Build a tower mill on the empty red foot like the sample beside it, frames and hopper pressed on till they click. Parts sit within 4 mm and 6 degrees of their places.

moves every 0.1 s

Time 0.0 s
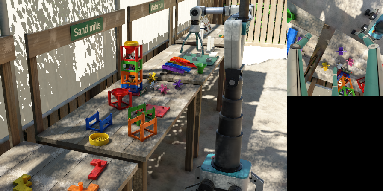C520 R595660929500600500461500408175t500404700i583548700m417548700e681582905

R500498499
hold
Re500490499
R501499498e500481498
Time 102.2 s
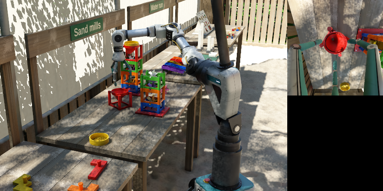C520 R461687821501600500564499423107t500440699i552530700m448530700e549607838

R501513500t500487500i512507500m489507500
Ri507504500
hold
R502499499
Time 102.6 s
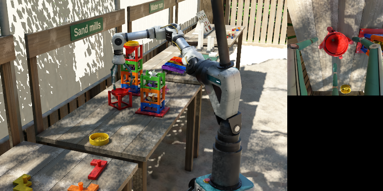C520 R461691821501600500564499423133t500427699i563536700m437537700e549608838

hold
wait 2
R503506499500500501500
R504514499
R504522499
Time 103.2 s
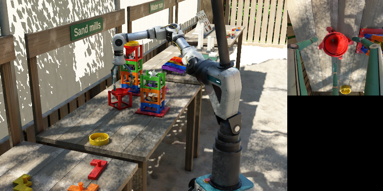C520 R461693821500600500564500423133t500427699i563536700m437537700e549608839

R503524499t500503500i498499500m501499500
R502522499t500505500i496498500m503498500
R502517499t500505500i496498500
Rt500505500i496498500m503498500
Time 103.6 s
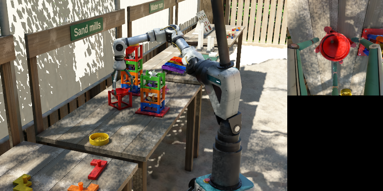C520 R462701821500600500564500423125t500432699i560535700m439535700e549610839

R501504500t500505500i496497500m503498500
R501500500t500505500i496497500m504498500
Rt500505500i496497500m504498500
Rt500505500i496498500m504498500
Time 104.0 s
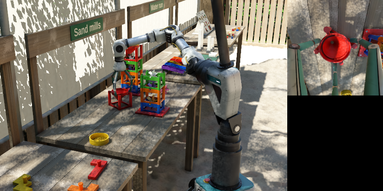C520 R462702821500600500564500423114t500438699i555531700m444533700e549611839

Rt500499500i496498500m504498500
Rt500498500i496498500m504498500
Rt500504500i496498500m504498500
R501492499t500514500i485492500m514492500
R501480499t500522498i474486498m525486498e499503501
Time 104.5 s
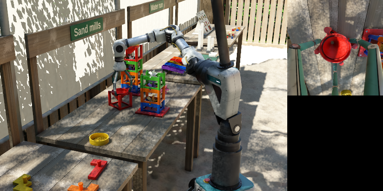C520 R462702821500600500564500423109t500440699i552530699m446531700e549611839

R502463499t500523498i471483497m530482497
R503447499i471482497
R504435499
R505430498500499500500
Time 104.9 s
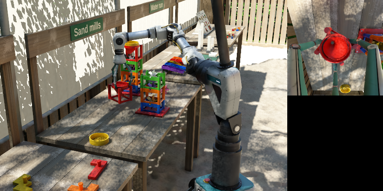C520 R462687821500600500564500423107t500442699i551530700m447532700e551607839

R507429497500498500500
R509429496
R512429495500497500500
R515430494500497500500
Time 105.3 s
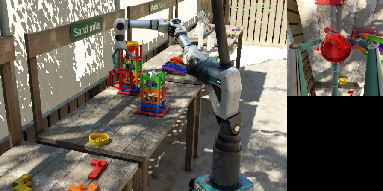C520 R464664820500600500565500424107t500442699i551530700m447532700e553599836

R518431492500495500500
R522432491500494500500
R529436488500492500500i471483497
R536440485500491500500e522473486
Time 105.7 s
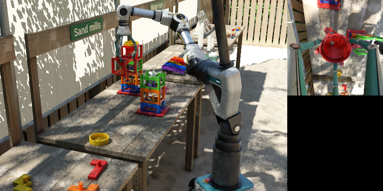C520 R470642817499600500570500429107t500442699i551530700m447532700e558590832

R544449481500489500500e529477489
R551458478500487500500e534484494
R557470475500485500500
R561480474500483499500
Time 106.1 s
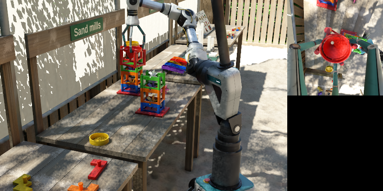C520 R486627810499600500579501439107t500442699i551531700m447532700e570584829

R564487473500483499500
R565490472500482499500i470484497m530482497
R560498475499484499500
R550511479499487500500
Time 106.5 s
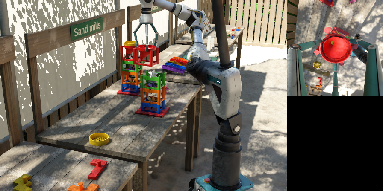C520 R506624801499600500590501456107t500443699i551531700m447532700e584587831

R535520485499491499500t500520499m529483498
R519521491
R508516496
R503510498500499500500m530483497
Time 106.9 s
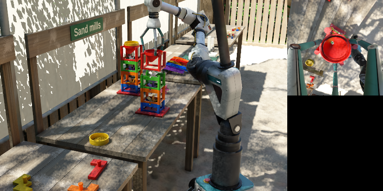C520 R515631798500600500593500463107t500442699i551531700m447532700e589593835

hold
R502501500
hold
hold
hold
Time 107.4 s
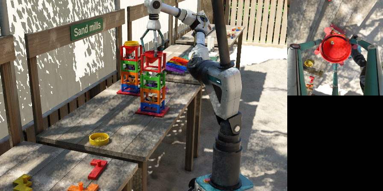C520 R515633798500600500593500464107t500442699i551531700m447532700e590594835

R500503499500500499500
R498508500500500498500
R498512500
R499512500
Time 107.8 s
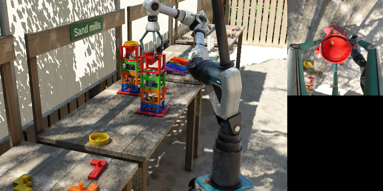C520 R514636798502600500593498464107t500442699i551531700m447532700e588594836

R501511500
R502510499t500515500i478488499m523488499
R501508499t500505500i492496500m508496500
R501505499t500499500i501500500m499500500
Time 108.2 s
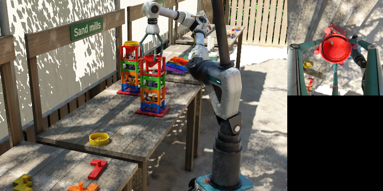C520 R514639798501600500593498464108t500442699i552532700m446533699e588596837

Rt500499500i501501500m499501500
Rt500498500i501501500m499501500
Rt500498500i502501500m499501500
Rt500493500i505502500m496502500
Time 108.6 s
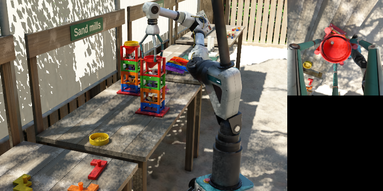C520 R514640798501600500593499464114t500439699i554533700m444534699e589596837

Rt500488500i509504500m491504500
Rt500485500i513506500m487506500
Rt500485500i514507500m486507500
Rt500490501
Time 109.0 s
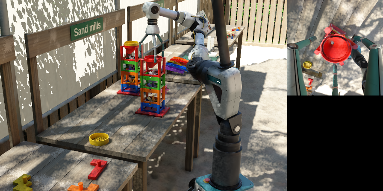C520 R514640798501600500593499464151t500419699i570541700m428542700e588596837

Rm497501500
Rt500499500m501499500
R500492499500495500500
R498485497500489501500
R496485496500482501500
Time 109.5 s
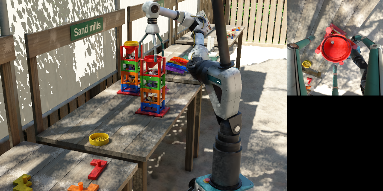C520 R514638798501600500595499468154t500417699i572542700m428542700e587596837

R495490495500478501500e486501502
R494495494500476500500e490497499
R493497494500475500500e490498500
R493498493500475500500e489501501
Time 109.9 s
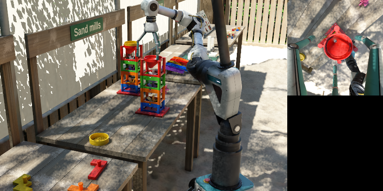C520 R511636796501600500600499494154t500417699i572542700m428542700e584595837

R493499494500475501500e492498499
R493499494500475501500e492499500
R494498494500475501500e490501501
R494499494500475501500e491499500
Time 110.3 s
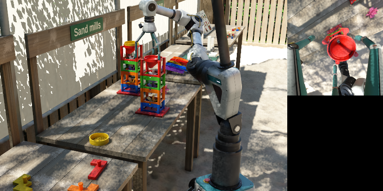C520 R508636794500600500597500523154t500417699i572542700m428542700e581594836

R493501494500476500500e493498499
R495502495500480500500e493501501
R497504495500484500500e492506504
R498507497499490501500e493509505
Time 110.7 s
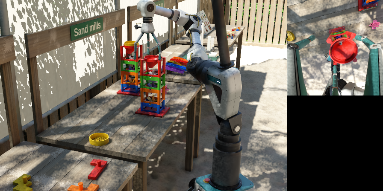C520 R506637793500600500589500546154t500417699i572542700m428542700e578594836

R499510499
R499513501
R498516501e502503502
R497518502i500499500e505499499
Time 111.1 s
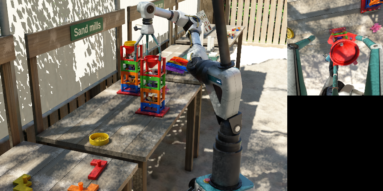C520 R506639792500600500587500550155t500417699i572543699m428542699e578595837

Ri500498501e508498498
R500511502i500497501
R501503502i500496502m501498502
R503498501
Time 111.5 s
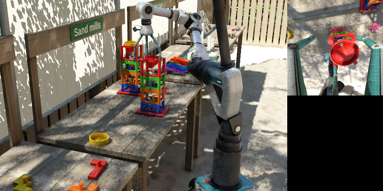C520 R505639792503600501587497550155t500417699i572544698m427543699e578591834

R503493500i500496502m501498502
R503492500
R503492499499500502500i501497501
Ri500501500m500500499
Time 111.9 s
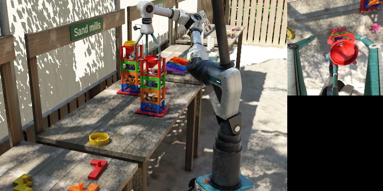C520 R505637793500600500587500550153t500417699i572540700m428541700e580591835

Ri500502499m500501499
hold
hold
hold
